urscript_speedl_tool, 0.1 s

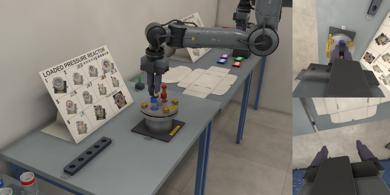R 481 411 1593, 0 100 0, 47 0 88, 94. L 35 487 1102, 0 100 -1, -89 0 46, 17. Base. Camera 1510, 0 43 90, 100 -1 0

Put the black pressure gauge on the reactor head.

speedl(in_tool([0.000, 0.000, 0.000, 0.00, 0.00, 0.00]), a=5) # right
rq_move(0) # right
speedl(in_tool([-0.055, 0.016, 0.025, -0.02, -0.04, 0.04]), a=5) # left
rq_move(255) # left
set_base([0.000, 0.000, 0.00])
